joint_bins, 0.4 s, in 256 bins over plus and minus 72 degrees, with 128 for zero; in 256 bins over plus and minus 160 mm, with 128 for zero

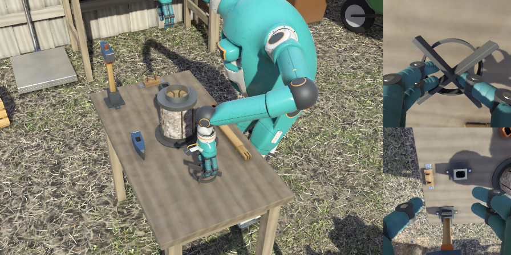R joints 101 93 -46 131 121 -102 -22, 326 -259 1076, 0 1 -100, 0 100 1, 63, tips 0 -40 146, 12 39 146, -12 39 146. L joints 78 91 -76 110 -90 68 -51, 435 388 817, 0 0 -100, 2 -100 0, 19, tips 0 19 145, 12 -16 146, -12 -18 146. Torso joints 433. Base. Camera 904 1344 1879, -31 -71 -63, -91 40 -1

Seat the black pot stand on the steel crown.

128 128 128 128 128 128 128 127 128 128 128 128 128 128 128 128 128 129 129 129 129 129 129 128 8 128 126 126 128 130 127 128 130 127 128 128 128 128
